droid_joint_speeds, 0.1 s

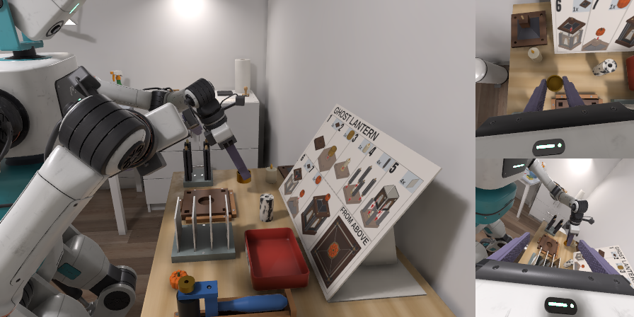R joints 6 57 32 120 -52 92 -65, 338 -244 267, 18 90 -40, 91 0 41, 128. L joints 71 12 -68 92 -135 98 67, 555 12 73, 44 -1 -90, -2 -100 0, 42. Torso joints 291. Camera 353 -786 469, 21 89 -40, 97 -23 0

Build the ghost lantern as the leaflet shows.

[0.00, 0.00, 0.00, 0.00, 0.00, 0.00, 0.00, 0.00, -0.08, 0.06, -0.08, 0.73, 0.07, 0.12, 0.06, 0.75, -0.001]
